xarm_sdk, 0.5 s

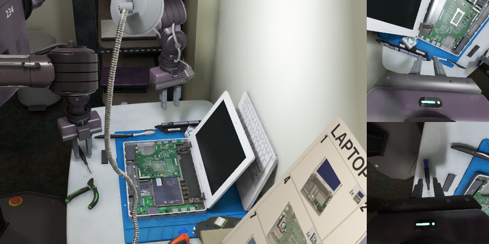R 252 87 26, 0 0 -100, 79 62 0, 25. L 471 239 135, 0 0 -100, -77 -64 0, 30. Base. Camera 718 -893 916, -14 79 -59, 98 21 4
right.set_servo_cartesian([252.0, 86.9, 25.9, 179.9, -0.1, 128.1])
right.set_gripper_position(197)
left.set_servo_cartesian([471.1, 238.9, 134.8, -179.9, -0.2, -50.0])
left.set_gripper_position(229)
base.move(0.0, 0.0, 0.0)

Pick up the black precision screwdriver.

right.set_servo_cartesian([252.1, 87.2, 13.7, 179.8, -0.1, 128.1])
base.move(0.1, 0.0, 0.0)
